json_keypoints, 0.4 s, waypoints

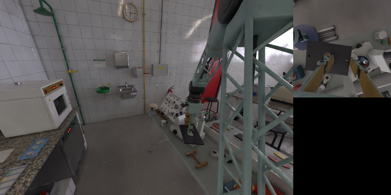R 575 -348 200, 4 -2 -100, 91 -41 5, 66. Base. Camera 68 180 713, 88 -30 -37, -32 -95 0
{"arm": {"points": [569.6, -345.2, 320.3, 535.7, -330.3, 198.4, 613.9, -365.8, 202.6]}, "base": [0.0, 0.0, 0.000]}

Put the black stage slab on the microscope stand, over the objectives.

{"arm": {"points": [650.3, -396.9, 351.5, 630.1, -366.7, 231.8, 671.1, -424.7, 231.3]}, "base": [0.1, 0.1, 0.000]}
